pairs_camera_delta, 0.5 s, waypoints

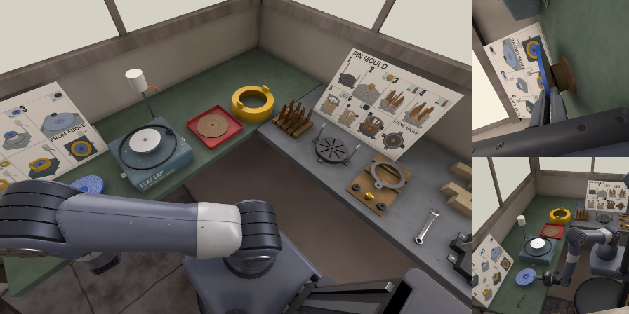R -511 166 690, -64 -52 56, 11 66 74, 6. Base. Camera 713, 0 -57 -82

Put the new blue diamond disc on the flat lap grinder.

position x=+8 y=-53 z=-64 rotation rx=+6.4 ry=-4.4 rz=+3.0 grip=-6 | base forward=+0 left=+0 turn_left=+0.0
